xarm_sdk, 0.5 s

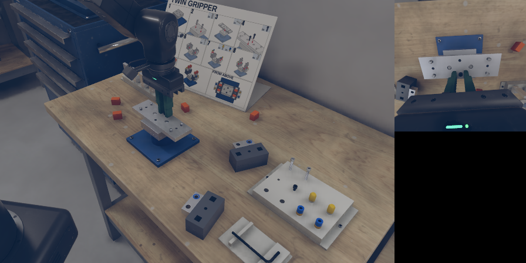R 502 -235 903, 0 0 -100, 58 82 0, 16. Base. Camera -166 -437 1386, 77 13 -63, 16 -99 -1
arm.set_servo_cartesian([501.7, -235.3, 902.7, -179.9, 0.0, 144.6])
arm.set_gripper_position(126)
base.move(0.0, 0.0, 0.0)

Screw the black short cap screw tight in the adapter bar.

arm.set_servo_cartesian([501.7, -234.9, 903.1, -179.9, -0.1, 144.6])
arm.set_gripper_position(2)
